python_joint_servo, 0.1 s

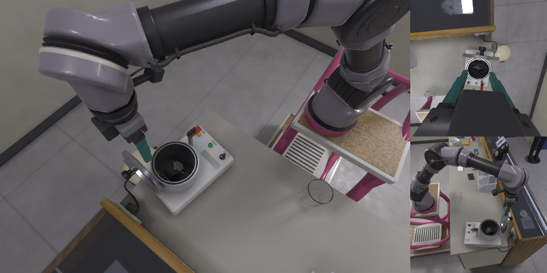R joints 23 34 -12 62 -25 102 -55, 798 -422 384, 0 0 -100, -17 -99 0, 52. Camera 890 -197 823, -39 -26 -88, -59 80 3
arm.servo_j([0.403, 0.597, -0.204, 1.083, -0.438, 1.780, -0.964])
arm.gripper.move(0.052)

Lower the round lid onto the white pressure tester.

arm.servo_j([0.410, 0.680, -0.203, 0.960, -0.452, 1.836, -0.974])
